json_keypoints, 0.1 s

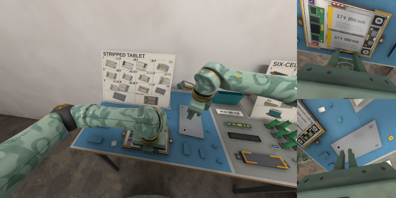R 457 -196 909, 1 0 -100, 87 -49 1, 12. L 329 -4 853, 0 0 -100, -17 -99 0, 41. Base. Head 0 45. Camera 184 0 1290, 71 0 -71, 0 -100 0
{"right": {"points": [456.5, -196.7, 1029.0, 443.5, -188.7, 908.9, 471.4, -204.3, 909.1]}, "left": {"points": [329.7, -4.2, 972.7, 324.2, -34.0, 852.7, 334.7, 26.1, 852.8]}, "base": [0.0, 0.0, 0.000], "head": [-0.002, 0.785]}

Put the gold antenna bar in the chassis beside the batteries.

{"right": {"points": [457.0, -196.8, 1029.5, 436.6, -184.6, 909.3, 479.4, -208.6, 909.6]}, "left": {"points": [330.0, -4.3, 972.3, 323.4, -41.5, 852.2, 336.4, 33.4, 852.3]}, "base": [0.1, 0.1, 0.000], "head": [-0.004, 0.785]}
